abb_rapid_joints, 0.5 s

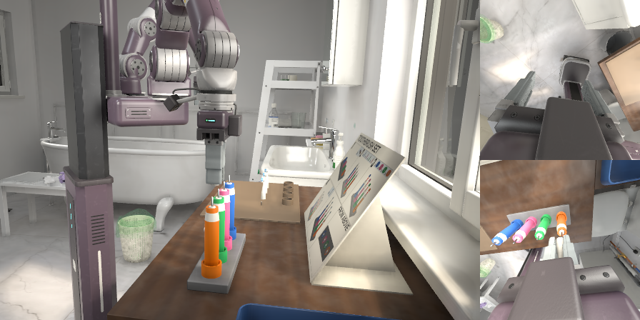R joints 103 37 32 65 0 47 -62, -47 -648 217, 1 2 -100, -66 -75 -2, 15. L joints 14 23 7 109 0 42 -15, 423 281 319, 0 0 -100, 0 -100 0, 94. Torso joints 831. Base. Camera -372 -1203 370, 56 81 -19, 83 -56 3
T_ROB_R: MoveAbsJ [103.2,36.9,32.1,65.1,0.4,46.8,-62.1], vmax, fine, tool0;
T_ROB_R: g_MoveTo 14.9;
T_ROB_L: MoveAbsJ [14.5,22.9,6.6,109.0,0.1,41.6,-14.5], vmax, fine, tool0;
T_ROB_L: g_MoveTo 94.0;
Set_torso [830.8];
Set_base [0.0,0.0,0.0];

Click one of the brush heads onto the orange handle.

T_ROB_R: MoveAbsJ [103.6,38.3,32.1,64.3,0.3,46.0,-62.5], vmax, fine, tool0;
T_ROB_R: g_MoveTo 0.5;
T_ROB_L: MoveAbsJ [14.4,22.8,6.6,109.0,0.0,41.6,-14.4], vmax, fine, tool0;
